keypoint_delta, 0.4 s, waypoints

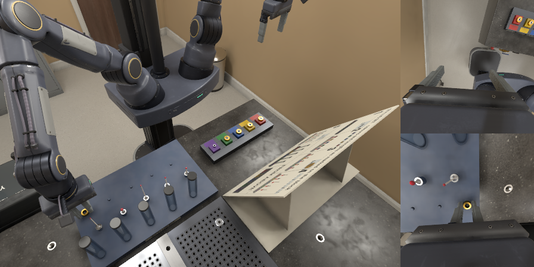R -327 632 250, 0 100 0, -82 0 -58, 19. L 263 425 847, 0 100 0, -74 0 -67, 110. Base. Camera 664, 0 77 64, 100 0 0

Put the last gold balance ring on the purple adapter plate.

R501485500484500489515500511 L500500500500500500500500500 B500500500
